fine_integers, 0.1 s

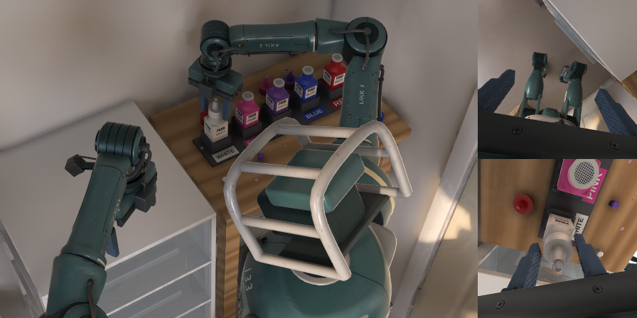R 416 -385 115, -1 -1 -100, -100 4 1, 46. L 348 58 274, 0 0 -100, 0 -100 0, 110. Base. Camera -120 653 1336, 27 -59 -77, -89 -45 3
41582,-38514,11519,21749,-22531,42,4603,34767,5797,27398,31416,-5,5,11000,0,0,0

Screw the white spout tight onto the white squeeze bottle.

41588,-38503,11511,21719,-22560,41,2403,34764,5794,27408,31415,-4,4,11000,-23,8,-1
